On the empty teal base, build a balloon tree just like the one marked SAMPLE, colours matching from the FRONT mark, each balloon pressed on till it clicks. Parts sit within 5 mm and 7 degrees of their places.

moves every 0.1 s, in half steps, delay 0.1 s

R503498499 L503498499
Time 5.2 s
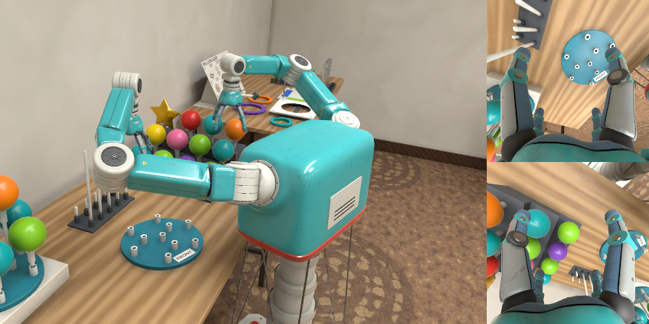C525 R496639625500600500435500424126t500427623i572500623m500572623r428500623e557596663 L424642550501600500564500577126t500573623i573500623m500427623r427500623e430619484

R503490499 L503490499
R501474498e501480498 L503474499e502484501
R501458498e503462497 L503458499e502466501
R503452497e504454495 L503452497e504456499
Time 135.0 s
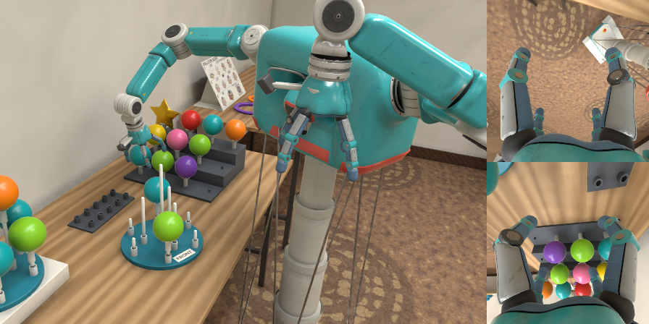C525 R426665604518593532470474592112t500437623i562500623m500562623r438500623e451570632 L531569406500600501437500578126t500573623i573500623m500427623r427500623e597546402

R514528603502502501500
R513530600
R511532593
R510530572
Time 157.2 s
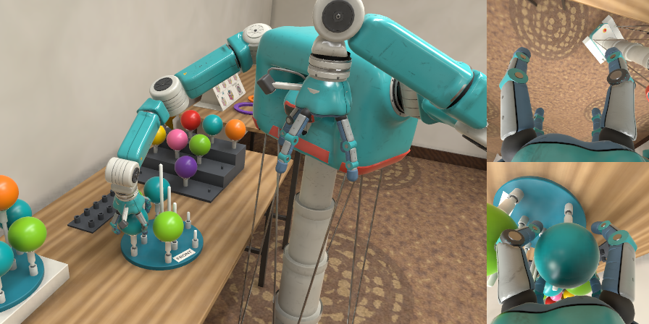C525 R431679520500593538426474562100t500442623i556500624m500555623r444500624e452597561 L531569406500600501437500578126t500573623i573500623m500427623r427500623e597547402

R499470491t500495500
R500464487
R502456490m500501500
R499444496
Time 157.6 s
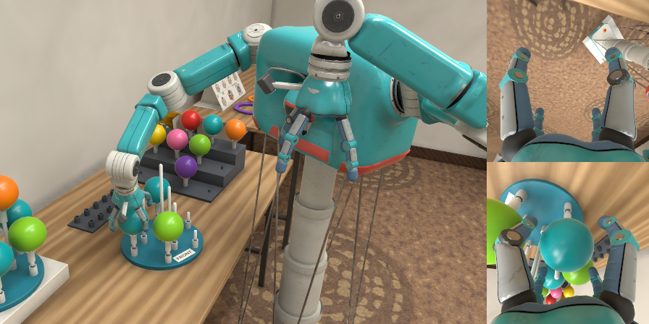C525 R431673517498593537426474562112t500437623i562500623m500563623r438500623e451594561 L531569406500600501437500578126t500573623i573500623m500427623r427500623e597547402

R496432516
R493426544
R486428567
R480438580
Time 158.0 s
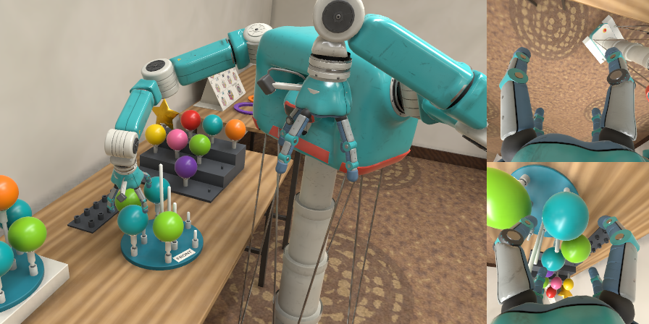C525 R429659523498593537426474562112t500437623i563500623m500563623r438500623e445587568 L531569406500600501437500578126t500573623i573500623m500427623r427500623e597547402

R472454588500502500500
R467472592
R462484593
R463490595
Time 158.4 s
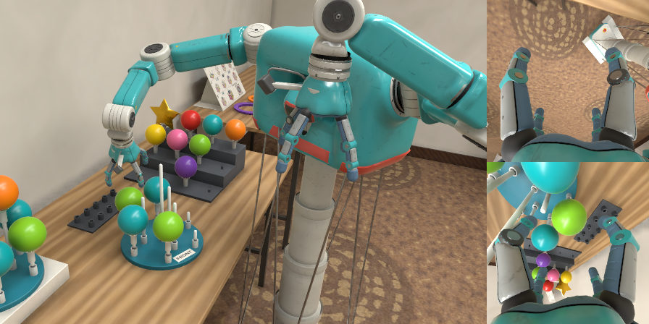C525 R423651542498593537426474562112t500437623i563500623m500563623r438500623e440579587 L531569406500600501437500578126t500573623i573500623m500427623r427500623e597547402

R467488597500502500500
R471484598
R475480597
R478476596
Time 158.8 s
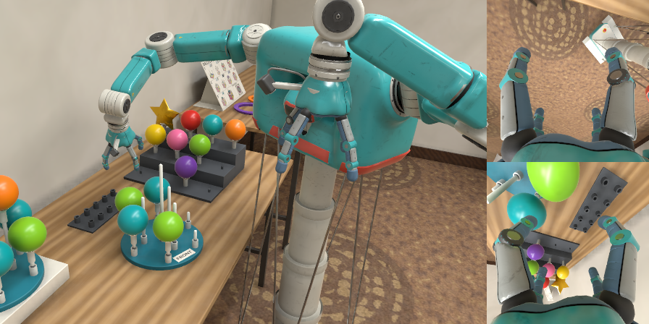C525 R416648564499593537427474563112t500437623i563500623m500563623r438500623e440573605 L531569406500600501437500578126t500573623i573500623m500427623r427500623e597547402

R480474597
R482476596500502500500
R486484584
R490496564
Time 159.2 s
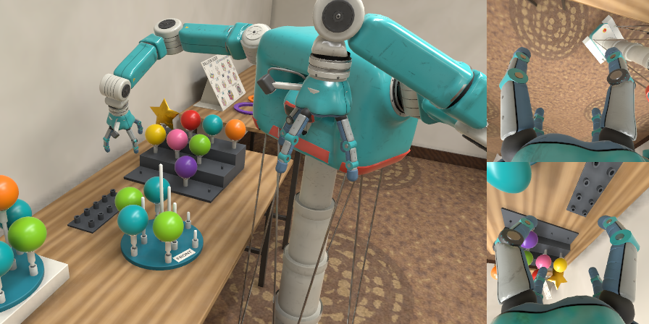C525 R411643584499593537427474564112t500437623i563500623m500563623r438500623e444565621 L531569406500600501437500578126t500573623i573500623m500427623r427500623e597547402

R493502542
hold
R501498504
hold
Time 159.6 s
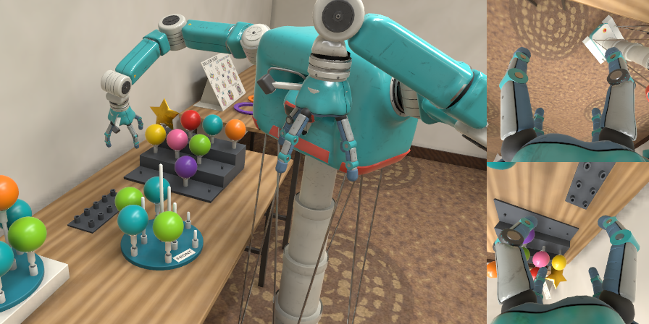C525 R410644592499593537427474564112t500437623i563500623m500563623r438500623e447563626 L531569406500600501437500578126t500573623i573500623m500427623r427500623e597547402

hold
B499500496
B495500486
B490500470
R506496506 L504496506 B486500455
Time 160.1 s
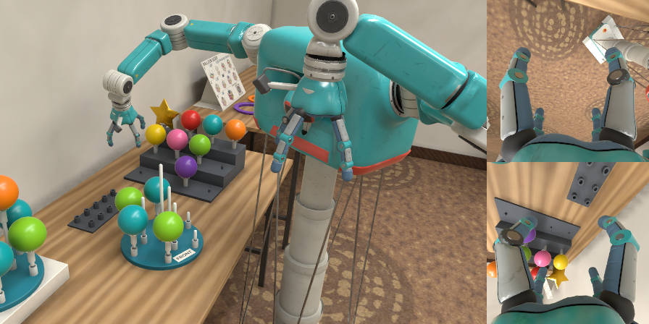C525 R412644596500593537429474565112t500437623i563500623m500563623r438500623e449563628 L529569407500600501439500579126t500573623i573500623m500427623r427500623e596547402

R504496506500500500500 B483499443
R501498503 L499498502 B480497433
B478496425
R501498503 L499498502 B478495417
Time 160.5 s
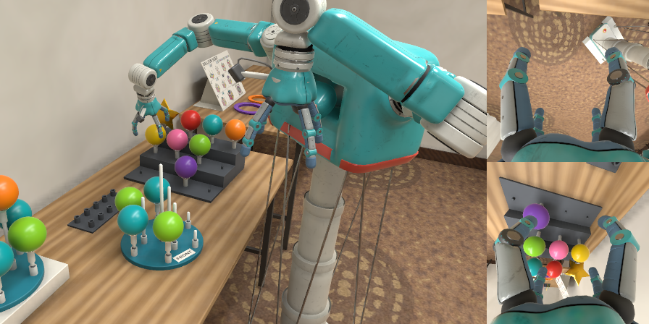C525 R430644621506593537439474575112t500437623i563500623m500563623r438500623e469563646 L518569418500600501451500587126t500573623i573500623m500427623r427500623e583547402

B480494416
B482492419
L496498499500502500500 B485490428
L498498499 B489489442
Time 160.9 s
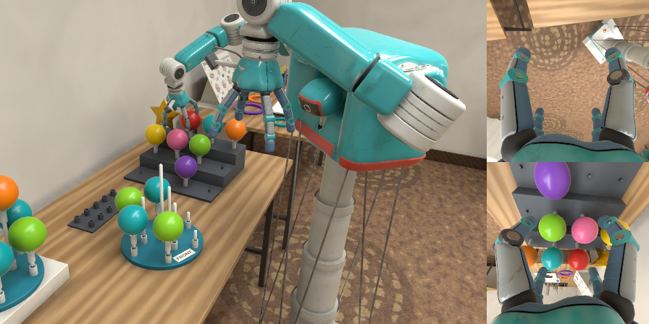C525 R453644647512593536453474584112t500437623i563500623m500563623r438500623e496562665 L506569432500600500467500594126t500573623i573500623m500427623r427500623e568547405

R499498497 L501498498 B494488461
hold
R497498497 L501500498
R498498495 L503498497500498500500
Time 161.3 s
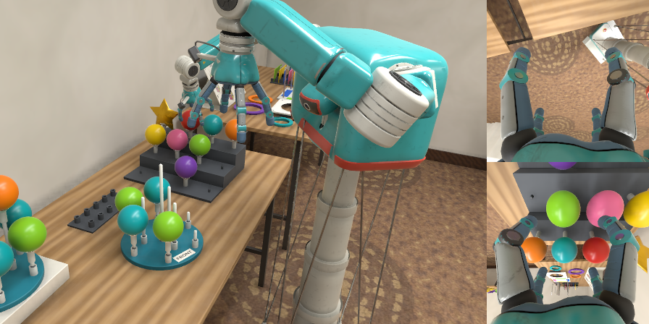C525 R464644657515593534460474588112t500437623i563500623m500563623r438500623e512563673 L497569438501600500476500597126t500573623i573500623m500427623r427500623e555547407

hold
hold
L502498501
hold
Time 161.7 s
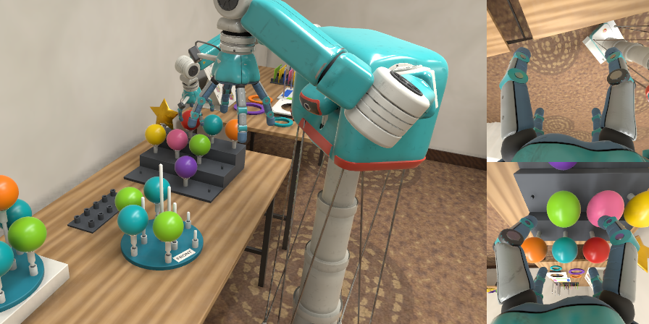C525 R464644657515593534460474588112t500437623i563500623m500563623r438500623e512563673 L498569438500600500475500597126t500573623i573500623m500427623r427500623e555547407

hold
hold
R512494519 B500500500
R522496540
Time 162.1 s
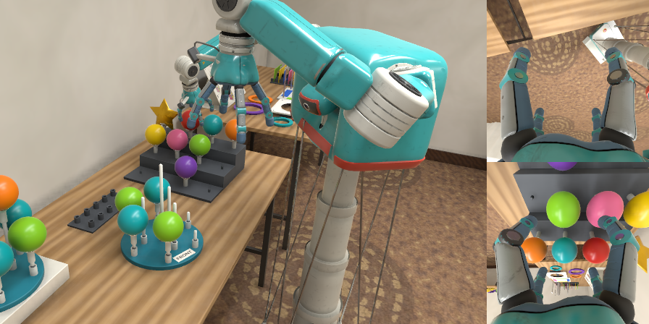C525 R464644657515593534460474588112t500437623i563500623m500563623r438500623e512563673 L498569438500600500475500597126t500573623i573500623m500427623r427500623e555547407

R530510558
R542524573
R545524580499498502500
R540520576
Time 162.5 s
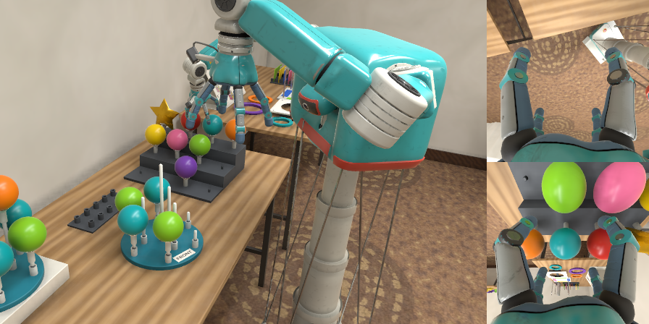C525 R471647671515593535460474588112t500437623i563500623m500563623r438500623e518560677 L498569438500600500475500597126t500573623i573500623m500427623r427500623e555547407

R529520555
R517524534
R508516518
hold
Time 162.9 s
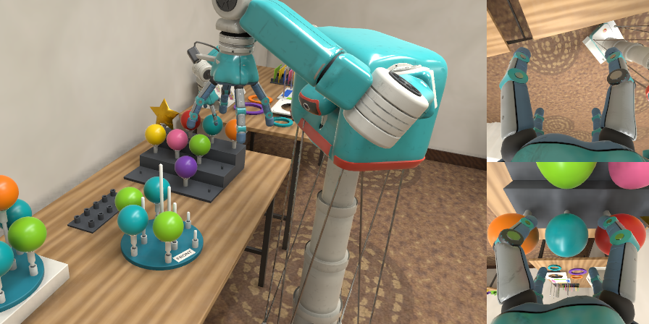C525 R477652682514593534459474588112t500437623i563500623m500563623r438500623e524558680 L498569438500600500475500597126t500573623i573500623m500427623r427500623e555547407

hold
hold
R506516506t500505500i497500500m500496500r504500500
R510538514t500506500i496500500m500495500
